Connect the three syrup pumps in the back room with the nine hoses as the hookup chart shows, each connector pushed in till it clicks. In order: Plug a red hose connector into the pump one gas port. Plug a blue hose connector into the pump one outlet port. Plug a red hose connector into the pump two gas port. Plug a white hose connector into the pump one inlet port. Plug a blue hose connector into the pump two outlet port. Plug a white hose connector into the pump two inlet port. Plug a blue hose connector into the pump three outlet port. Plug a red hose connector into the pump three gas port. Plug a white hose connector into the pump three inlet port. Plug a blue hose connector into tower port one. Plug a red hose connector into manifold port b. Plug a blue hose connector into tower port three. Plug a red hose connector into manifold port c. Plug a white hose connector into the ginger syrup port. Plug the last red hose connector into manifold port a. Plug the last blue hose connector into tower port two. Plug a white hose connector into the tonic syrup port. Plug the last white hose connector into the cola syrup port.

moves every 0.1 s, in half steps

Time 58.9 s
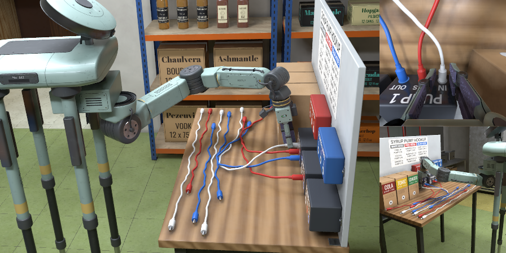C525 R578699648521598498511500599030e493656701

R486452497500502500500
R477442493500506500500e488468501
R467454481500516500500
R458474467500524500500
R451490456500532500500
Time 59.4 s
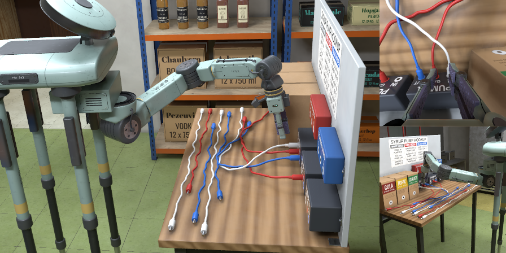C525 R570689643521598495525500597027e490651702

R447496450499536502500
R446498452499536502500e495502506
R445496449500536500500
R445496449500536500500
R445498449499536502500
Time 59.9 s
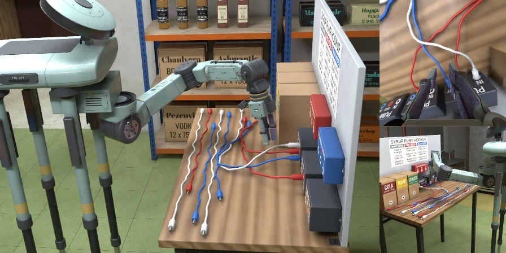C525 R555688629518598488556500583027e489652704

R445498449499538502500
R444498451499536502500e505500496
R446496452499536502500
R446496452500536500500
R445498449500536500500
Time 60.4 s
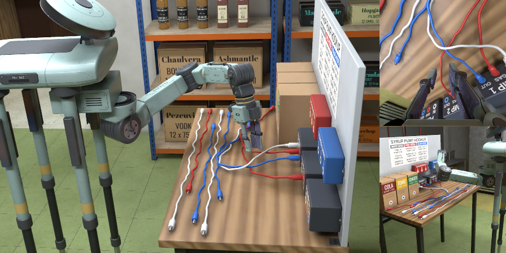C525 R540687616513598483581499559027e490653703

R445498449501536503500
R444498451499538502500
R444500451499536502500e516500481
R445506449500536500500
R443512448500536500500
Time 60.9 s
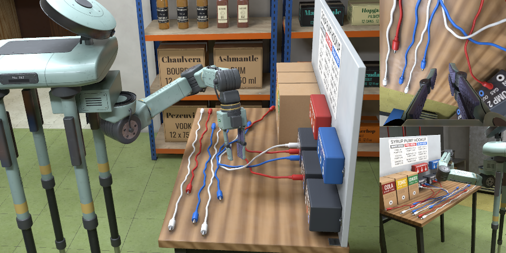C525 R524687602506598480596499528027e495654698

R442528447499536502500
R443540450499534502500
R453548460500526500500e520522479
R467548472500516500500e513518489
R480536483499510502500
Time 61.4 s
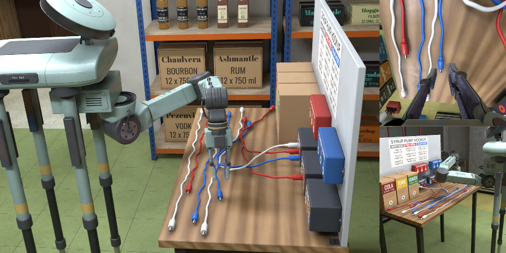C525 R512699592501598480600500504027e501659692

R491520491
R495510497
R498504499500500500500
hold
hold
hold
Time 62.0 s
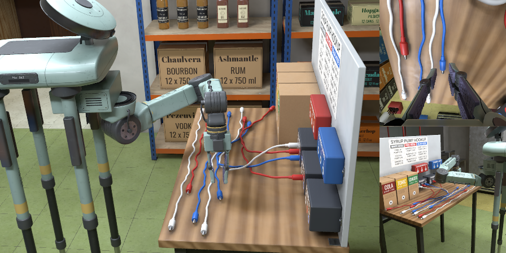C525 R511701591501598479600500503027e502661691

R500512500
R500524500
R502536501
R502540501
R500538500e498516508
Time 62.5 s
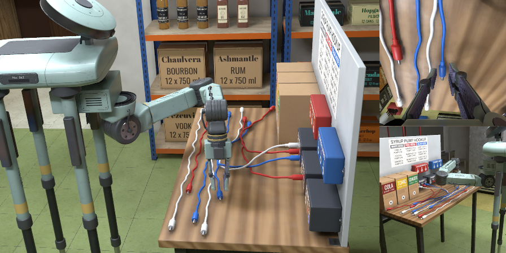C525 R511708591500598479600500503027e502665692

R500530500
R500520500
R500512500
R500506500
hold
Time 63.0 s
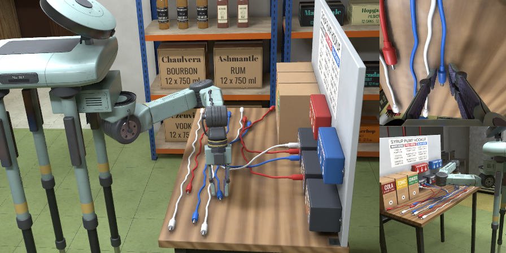C525 R511713591500598479600500503027e502667692

hold
R500500500500500500473
hold
hold
hold
hold
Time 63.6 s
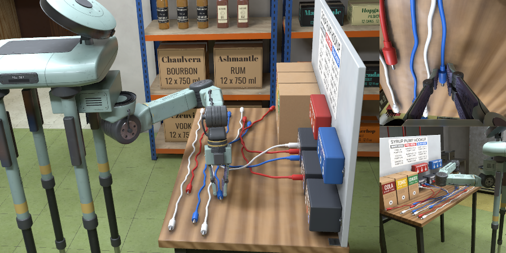C525 R511713591501598479600500503017e502667692

hold
hold
hold
hold
hold
R503486499500498500500
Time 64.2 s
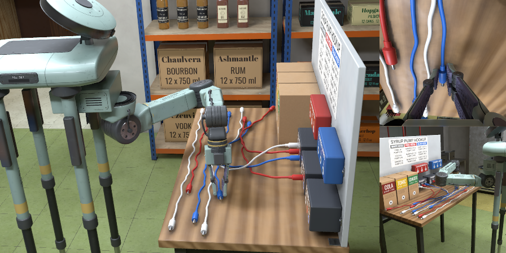C525 R511713591500598479600500503017e502667692

R505470498500492500500
R513454497500482500500
R520444497500472500500e499460493
R528448494500466500500e499454488
R531460493500466500500e500460487
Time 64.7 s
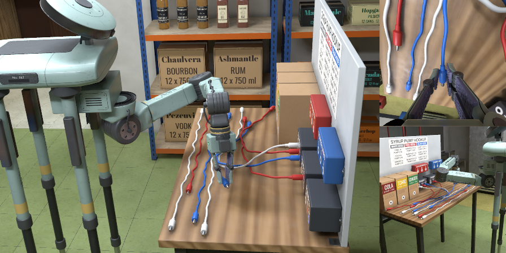C525 R516700590505598480597500525017e502659691

R535468493500464500500
R538476492500464500500
R538482492500464500500
R538488492501464498500
R538492492499464497500
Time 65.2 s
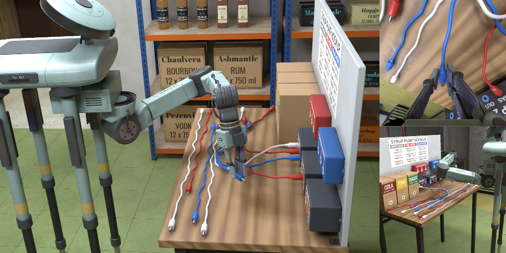C525 R526695588512598483583500556017e503652686

R538494492498464499500e502478483
R538494492500464500500e503476481
R538496492500464500500e505480478
R539498493501464498500e505482478
R539498493501464498500e506484476
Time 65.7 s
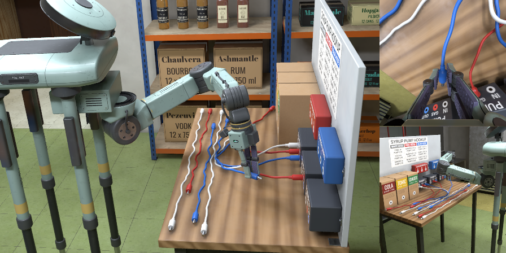C525 R536694586516598487562500579017e504647681

R542500493500464500500e507488477
R545504492500464500500e509490473
R546508490500464500500e510492472
R550512490499464497500
R557522489499464497500
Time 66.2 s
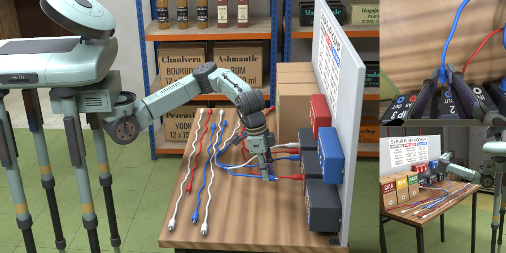C525 R550696583520598494528500596017e507644672

R562532489500468500500
R561528491500478500500
R554518492499486497500e511506470
R541508494
R524500497
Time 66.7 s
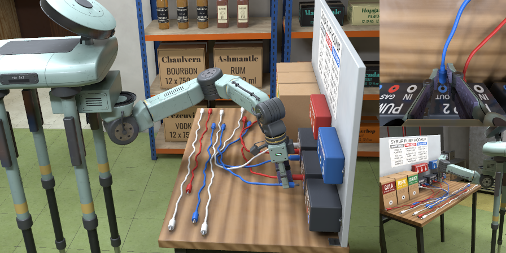C525 R564701581521598497513500599017e511647664

R512500499500500500500
hold
hold
hold
R500498500
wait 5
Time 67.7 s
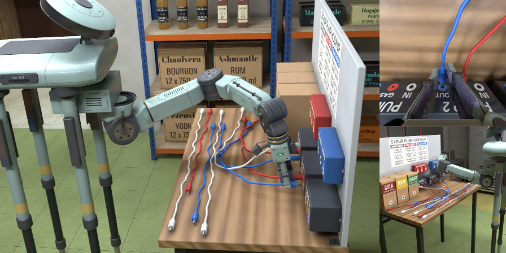C525 R564701581521598497513500599017e511648663

R505500498500498500500
R509502496500496500500
R509502496
R507500499
R508500502
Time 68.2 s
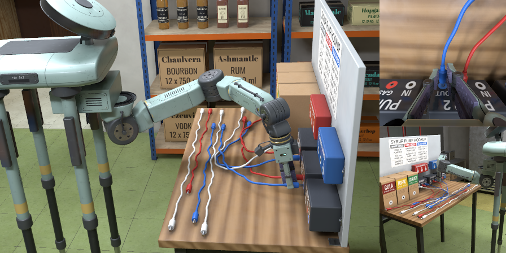C525 R566701580521598498511500599017e511648661

R509500500
hold
hold
hold
R508498497
R515498497
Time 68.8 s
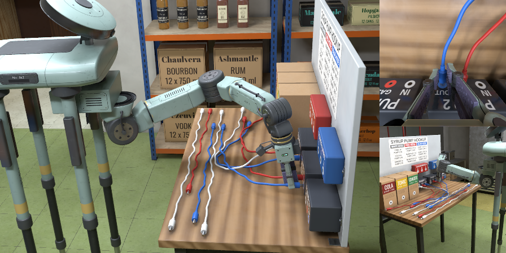C525 R567701580520598498511500599017e512649660

R520500497500500496500
R520500497499500493500
R522500498499500493500
R524500497
R527500496497500492500
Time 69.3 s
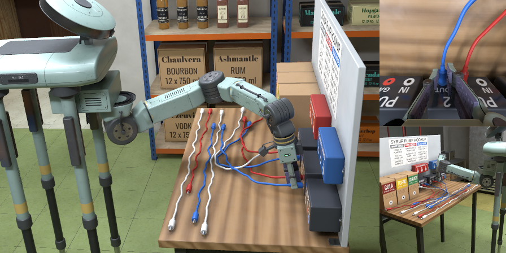C525 R570701580521598498511499599017e512649659

R522500496
hold
R520500497
R513500497498500495500
R503500499497500496500
